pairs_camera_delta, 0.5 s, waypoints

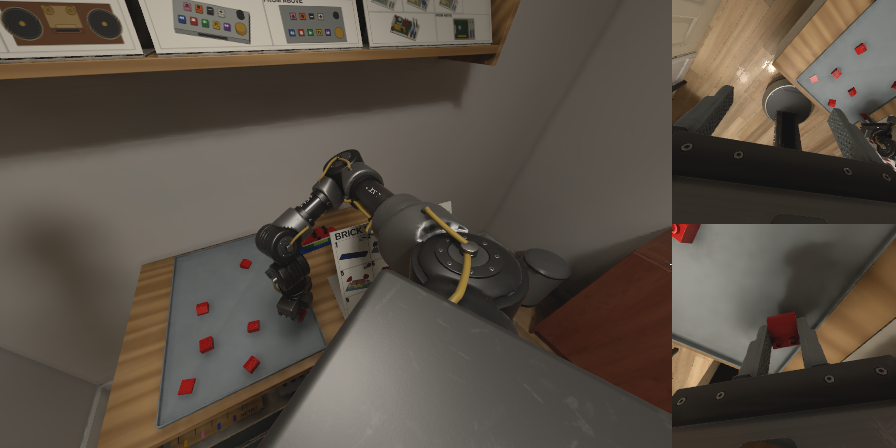R -109 264 668, 0 75 66, 35 -62 70, 30. L -544 106 194, 0 75 66, 58 -54 61, 110. Base. Head -54 41. Camera 691, 0 -75 -66

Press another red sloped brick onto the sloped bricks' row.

R: position x=-26 y=-164 z=+103 rotation rx=+0.0 ry=-20.9 rz=-18.9 grip=-30 | L: position x=+0 y=+0 z=+0 | head pan=+0.1 tilt=+0.0
